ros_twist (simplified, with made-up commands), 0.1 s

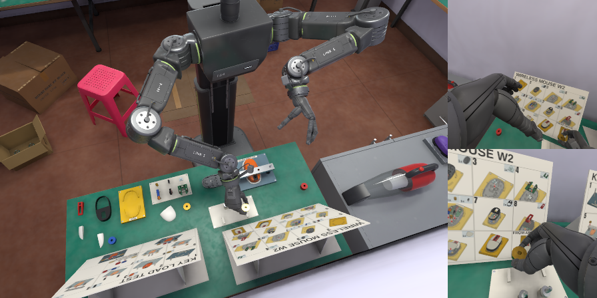R 595 -153 112, 28 41 -87, 82 -57 0, 13, tips 13 21 104, 13 56 106, 5 38 53, -9 36 47, -18 35 43. L 502 36 370, 42 -62 -66, -85 -53 -5, 81, tips 13 10 103, 18 -89 104, 3 -89 105, -11 -90 102, -24 -88 86. Base. Camera 823 -335 1028, -46 19 -87, 37 93 0

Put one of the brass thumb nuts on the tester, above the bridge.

right_twist: {linear: {x: -0.055, y: 0.083, z: 0.002}, angular: {x: 0.01, y: 0.00, z: 0.69}}
right_gripper: {position: 0.000}
right_thumb: {thumb_x: 0.000, thumb_y: 0.000, thumb_z: 0.000}
right_index: {index_x: 0.000, index_y: 0.000, index_z: 0.000}
right_middle: {middle_x: 0.000, middle_y: 0.000, middle_z: 0.000}
right_ring: {ring_x: 0.000, ring_y: 0.000, ring_z: 0.000}
right_little: {little_x: 0.000, little_y: 0.000, little_z: 0.000}
left_twist: {linear: {x: 0.000, y: 0.000, z: 0.000}, angular: {x: 0.00, y: 0.00, z: 0.00}}
left_gripper: {position: 0.081}
left_thumb: {thumb_x: 0.000, thumb_y: 0.000, thumb_z: 0.000}
left_index: {index_x: 0.000, index_y: 0.000, index_z: 0.000}
left_middle: {middle_x: 0.000, middle_y: 0.000, middle_z: 0.000}
left_ring: {ring_x: 0.000, ring_y: 0.000, ring_z: 0.000}
left_little: {little_x: 0.000, little_y: 0.000, little_z: 0.000}
cmd_vel: {linear: {x: 0.000, y: 0.000}, angular: {z: 0.00}}
